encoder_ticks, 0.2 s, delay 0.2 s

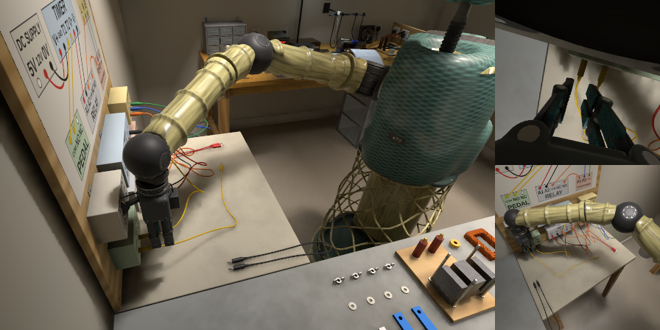R joints 110 20 54 53 -59 -79 53, 1000 -203 119, 2 -2 -100, -47 -88 0, 25. Torso joints 573. Base. Camera 1171 255 676, -56 -57 -61, -73 69 3
3296,2271,2660,2653,1380,1153,2648,25,573,0,0,2048

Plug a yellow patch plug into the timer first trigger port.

3409,2365,2609,2903,1380,1202,2976,25,572,0,0,2048
